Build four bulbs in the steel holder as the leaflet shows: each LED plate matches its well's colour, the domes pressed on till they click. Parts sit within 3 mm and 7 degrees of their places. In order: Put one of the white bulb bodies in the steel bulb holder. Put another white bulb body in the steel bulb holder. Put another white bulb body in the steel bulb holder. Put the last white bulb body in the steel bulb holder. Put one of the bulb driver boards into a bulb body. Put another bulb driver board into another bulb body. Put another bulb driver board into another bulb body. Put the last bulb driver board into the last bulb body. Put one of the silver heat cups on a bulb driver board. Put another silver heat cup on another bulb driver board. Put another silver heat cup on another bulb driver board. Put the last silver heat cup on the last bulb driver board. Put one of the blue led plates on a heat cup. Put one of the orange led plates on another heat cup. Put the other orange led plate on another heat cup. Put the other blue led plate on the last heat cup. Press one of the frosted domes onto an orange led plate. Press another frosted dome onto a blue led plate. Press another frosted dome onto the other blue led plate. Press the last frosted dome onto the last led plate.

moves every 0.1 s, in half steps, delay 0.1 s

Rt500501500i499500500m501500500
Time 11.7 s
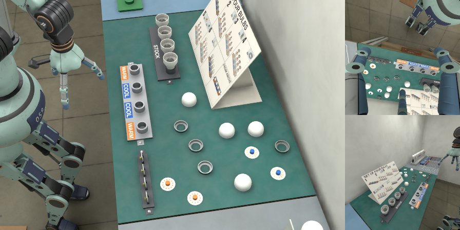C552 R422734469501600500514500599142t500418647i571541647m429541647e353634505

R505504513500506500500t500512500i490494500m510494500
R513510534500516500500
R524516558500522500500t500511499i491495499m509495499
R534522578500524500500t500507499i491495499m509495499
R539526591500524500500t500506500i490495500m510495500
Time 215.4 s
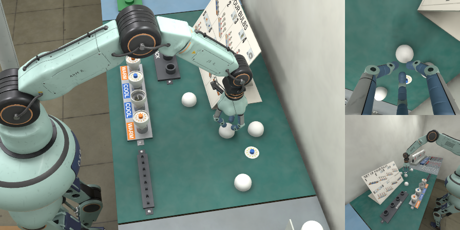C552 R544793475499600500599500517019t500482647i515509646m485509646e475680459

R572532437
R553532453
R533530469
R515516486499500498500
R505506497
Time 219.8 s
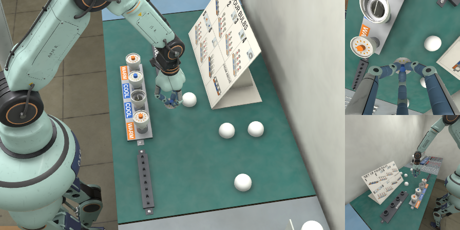C552 R490781493501600500599499517010t500487646i512507646m488506646e446647468

R407500547
R412506544
R430516534
R455520522
R478514510
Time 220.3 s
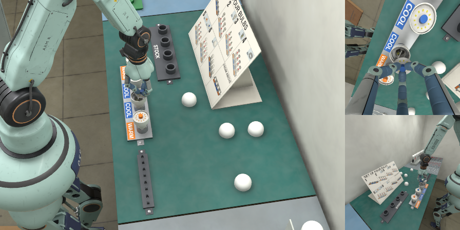C552 R466782505500600500599500516010t500487646i512507646m488506646e436643476

hold
hold
hold
hold
hold
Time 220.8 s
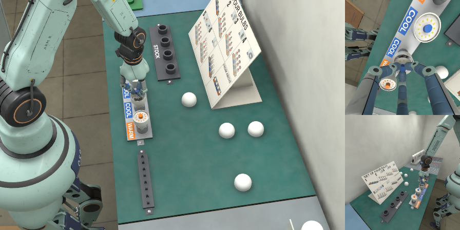C552 R463784506500600500599500516010t500487646i512507646m488506646e436644477

hold
R501508502
R501518502
R501520502
R500518500
R500512500
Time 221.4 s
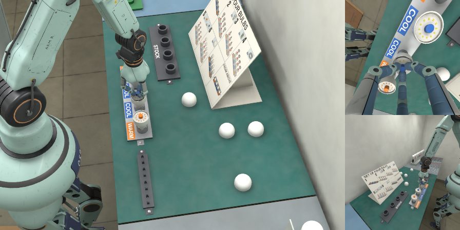C552 R463787507500600500599500517010t500487646i512507646m488506646e438646479

hold
hold
Rt500504498i495497498m504498498
Rt500501499i498499499m501499499
Rt500499500i501501500m499501500
Rt500497500i503502500m497501500
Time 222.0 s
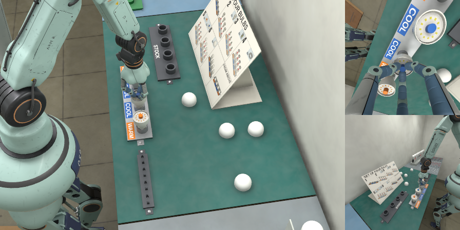C552 R463788507500600500599500517011t500487646i512507646m488507646e439647480

Rt500497500m498502500
Rm498501500
R500496500t500498500
R500480500
R500468500t500499500i501500500
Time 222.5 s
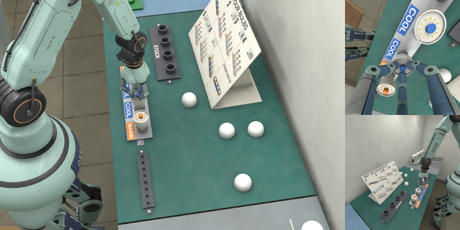C552 R463788507500600500599500517018t500483646i515509646m485508646e438647480

R500476500m499501500
hold
R500500500
hold
R502500496t500493500i506503500m495503500
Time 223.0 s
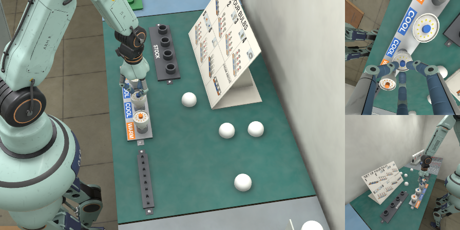C552 R463783507500600500599500516019t500482646i516509646m484509646e436644477

R518502483t500481500i516509500m484509500
R536502467t500478500i519511500m481511500
R558502448t500484500
R573504434
R579506428
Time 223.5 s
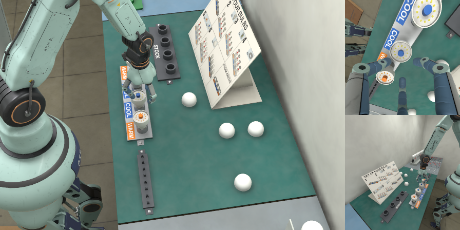C552 R471784500500600500599500517059t500461647i532518646m468519646e440644473

R580506427
R580506427
R580506427
R579506428
R579508428
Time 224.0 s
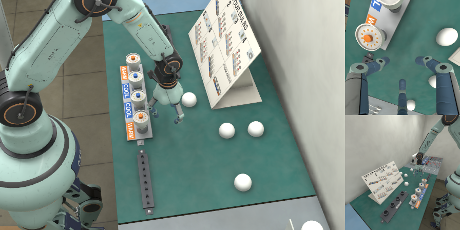C552 R493785480499600501599500517065t500459647i535520646m465520646e451649462

R579508428
R580508427
R579508428
R579510428
R579512428
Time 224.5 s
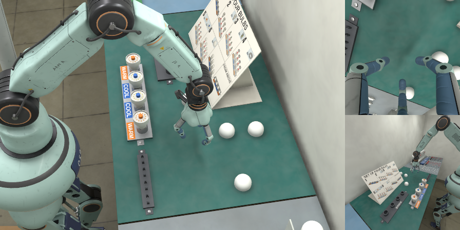C552 R515787460499600501599501517065t500459647i535520646m465520646e461657452

R579512428
R580514430
R578516431
R577520429
R574524433
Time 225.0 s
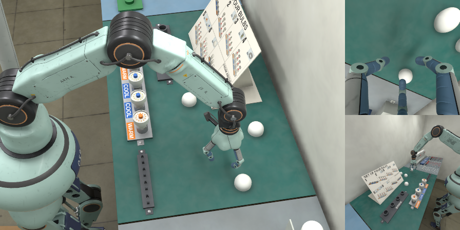C552 R537791440499600501599501517065t500459647i535520646m465520646e472671441

R556528449
R535528468
R515516486
hold
hold
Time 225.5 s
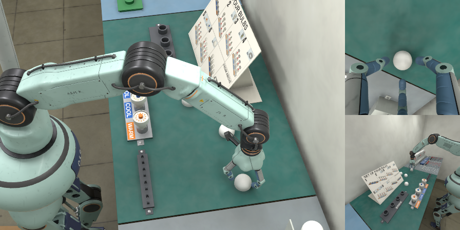C552 R550797428499600500599501517065t500459647i535520646m465520646e479686435

hold
hold
hold
hold
R500518500
R500536500
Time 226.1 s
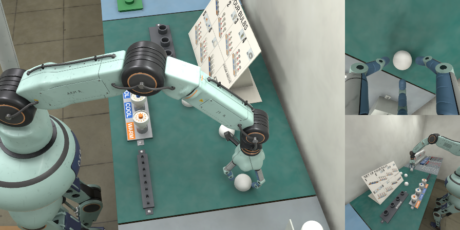C552 R550797428500600500599500517065t500459647i535520646m465520646e479685435

R500540500
R500532500
R500518500
hold
hold
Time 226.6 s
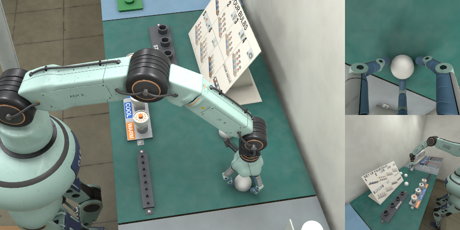C552 R550805428500600500599500517065t500459647i535520646m465520646e481691435

hold
Rt500512500i490494500m510494500
hold
Rt500512500i490494500m510494500
Rt500502500i496498500m507496500
Rt500504498i495497498m505498498
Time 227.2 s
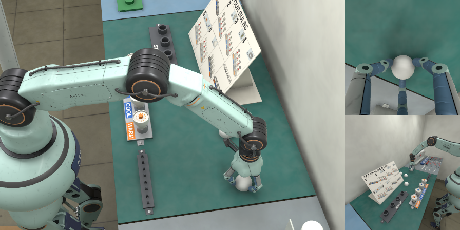C552 R550805428500600500599500517048t500469647i529516647m471516647e481691435

Rt500508497i490494496m509495496
Rt500511496i487493495m512493495
hold
R497488502
R490466506t500509497
R472450519
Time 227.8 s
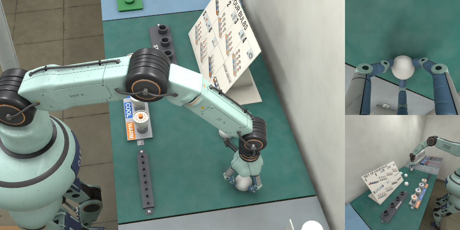C552 R550803429500600500599500517046t500470646i527516646m472516646e479687435

R445442537
R425446551
R418454555
R413462558
R412468556
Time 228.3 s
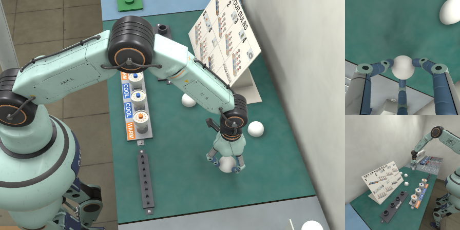C552 R534790439501600500599499517046t500470646i527516646m472516646e471668441

R413472558
R412474559
R412476559
R412480559
R410482560
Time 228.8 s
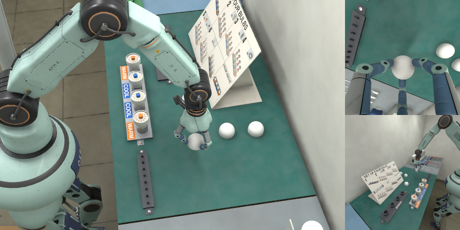C552 R510783455501600500599499517046t500470646i527516646m472516646e457651449

R412484559
R410486560
R410490560
R412494559i489492496m512494496
R412500559
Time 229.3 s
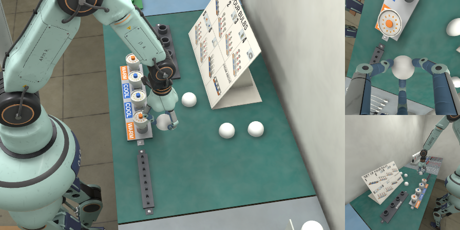C552 R484779471501600500599499516046t500470646i527516646m472516646e443641457

R424508552
R447518536
R472518519
R491508508
R497502502
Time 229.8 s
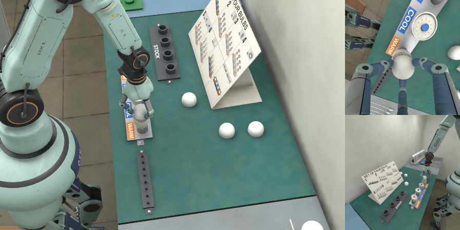C552 R467781483500600500599500517046t500470646i528516646m473516646e437639464

hold
hold
R502500499
hold
hold
hold
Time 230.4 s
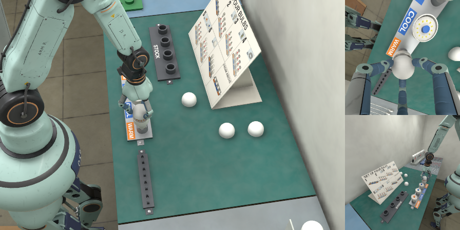C552 R467782483500600500599500517046t500470646i528516646m473516646e437639464

R500506500t500512496i484490494m516491494
R498512501t500513496i483490493m517491493
R500516500
R500518500t500513495m517491493
R500518500
R500518500
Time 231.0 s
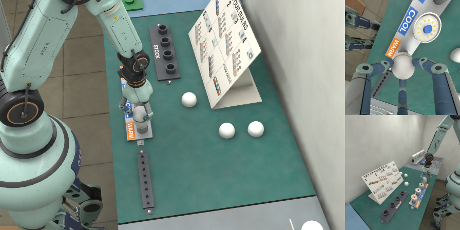C552 R467785483500600500599500516046t500470646i528515646m473516646e440642466

R499520498
R499524498
hold
R500520500
hold
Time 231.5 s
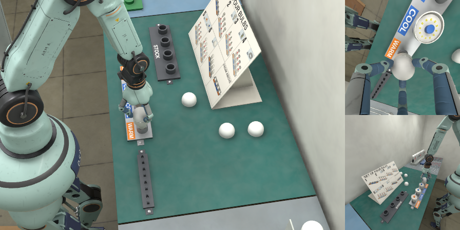C552 R466787483500600500599500517045t500470645i528515645m473516645e441643466

hold
R500514500t500507498i491495498m508495498
R500508500t500499500i499500500m501500500
R500504500t500498500i502501500m498501500
R500500500t500496500i503502500m497502500
Rt500493501i505503501m495503501
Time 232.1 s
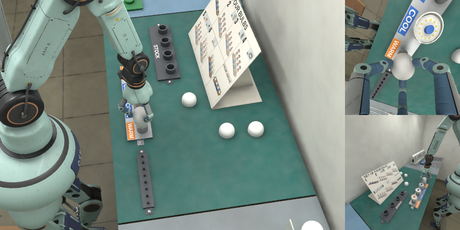C552 R466786483500600500599500517050t500468645i529516645m471517645e441642466

R500498500t500491501i506504501m493504501
R502480499t500494501i504503501m495503501
R508458498
R531444498
R559442498
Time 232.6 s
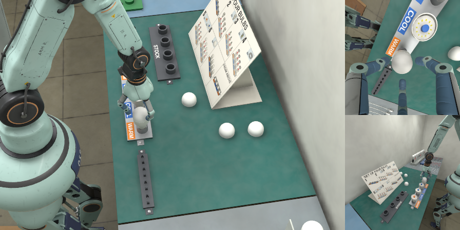C552 R468780483500600500599500517064t500460646i535520646m465520646e438640464

R582460498
R596484497498500501500
R601504494
R601514494
R599522495
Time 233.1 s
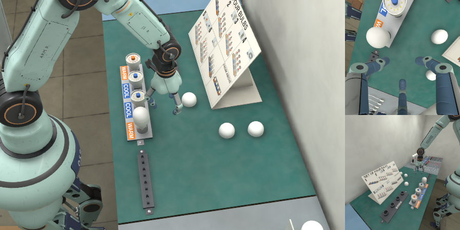C552 R495774482499600500599501517064t500460646i535520646m465520646e445644461

R599528495
R597534496
R597538496
R595542496
R593544497
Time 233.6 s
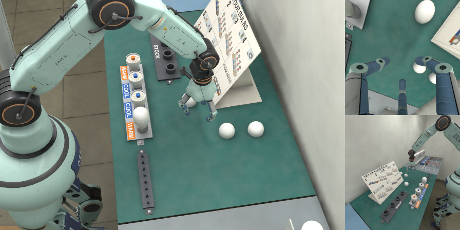C552 R519782481499600500599501517064t500460646i535520646m465520646e459657462

R587548498
R579552496
R558550496
R532540500
R514522501
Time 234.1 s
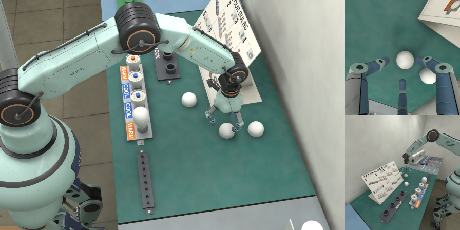C552 R539795480499600500599501517064t500460646i535520646m465520646e473678462

hold
hold
hold
hold
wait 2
R500520500
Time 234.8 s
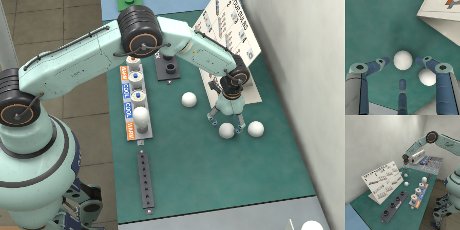C552 R540797480500600500599500517064t500460646i535520646m465520646e474681463

R500538500
R500542500
R502532499
R500518500
hold
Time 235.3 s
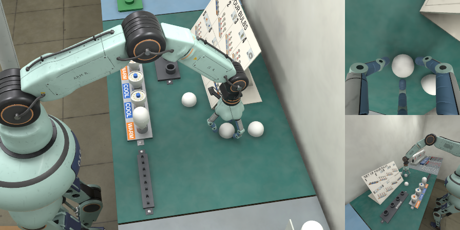C552 R541805480499600500599501517064t500460646i535520646m465520646e476686463

hold
hold
Rt500506500i495497500m504497500
Rt500512500i490494500m510494500
Rt500512500i490494500
Rt500512500i490494500m510495500
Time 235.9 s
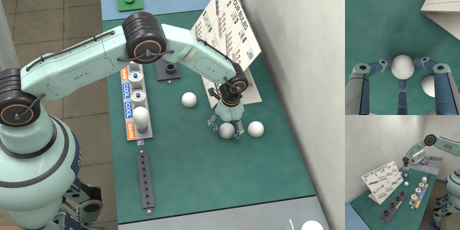C552 R541805480500600500599500517050t500468646i529517647m470517646e477687463

Rt500501500i498499500m501500500
R500502500t500504498i494496497m505497498
Rt500507497i489493495m510493496
Rt500510496i487492494m512492495
R500498500m512493496
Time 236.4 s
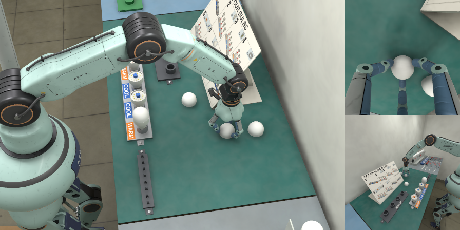C552 R541805480500600500599500517046t500470647i527516646m472516646e477687463

R494478501i489493496
R484456505t500509497
R460444514
R435442524
R418446530
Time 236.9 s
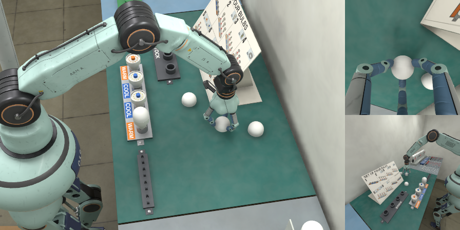C552 R534796482500600500599500517045t500470646i526515646m473516646e473678464

R410454532
R408462533
R408466533
R405470532
R404476533
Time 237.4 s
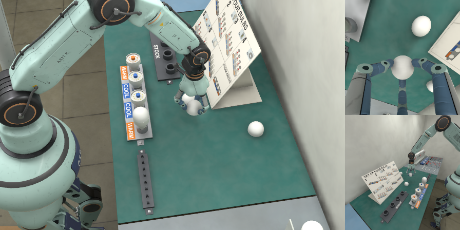C552 R509784491500600500599500517045t500470646i526515646m473516646e458658467

R404478533501500502500
R404480533
R404484533
R402488534
R402496534
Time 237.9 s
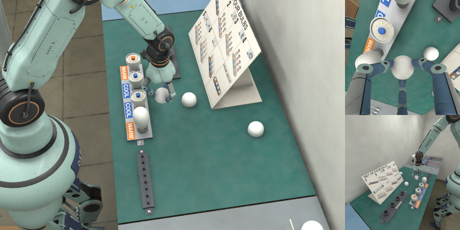C552 R482779500500600500599500517045t500470646i526515646m473516646e443646471

R410502532
R433512523
R458520515
R481514507
R495504503502500499500
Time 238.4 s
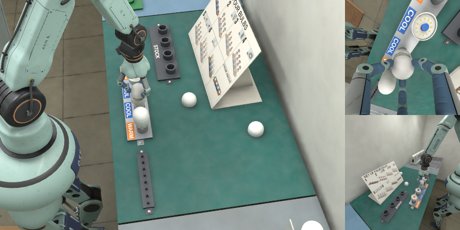C552 R463782507500600500599500517045t500470646i526515646m473516646e435643476

hold
hold
hold
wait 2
R498506501t500512496i485491494m516492494
R497512502t500513495i484490493m517491493
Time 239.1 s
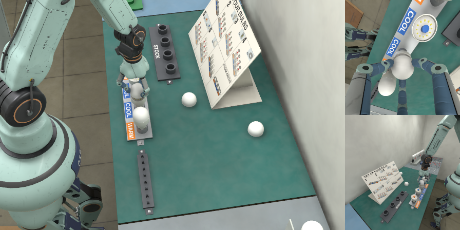C552 R463782507501600500599499517045t500470646i526515646m473516646e435643476

R498514501i483490493
R500516500
R500518500
R500518500
R499520498
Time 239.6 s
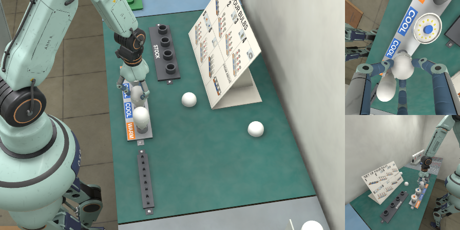C552 R463786507501600500599499517044t500471646i526515646m473516646e437645478

R499524498
hold
R500522500
hold
hold
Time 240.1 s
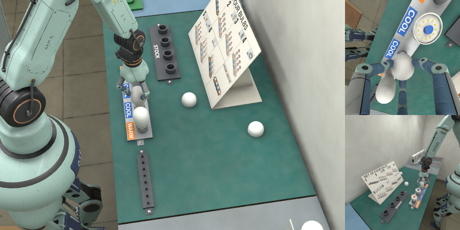C552 R463786507501600501599499517044t500471645i526515645m474516645e437645479

R499516498t500506498i491495497m508495498
R499510498t500499500i500500501m501500500
R500504500t500498500i502501500m498501500
R500500500t500496500i503502500m497502500
Rt500492500i506503500m494504500
R502496499t500490501i507504501m492504501
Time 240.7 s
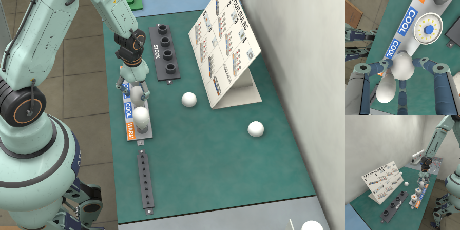C552 R463786507501600500599499517051t500467645i529517645m471517645e437645479

R502476499t500494501i505503501m495502501
R510456497
R538446489m500500501
R569446483
R592462479499500498500
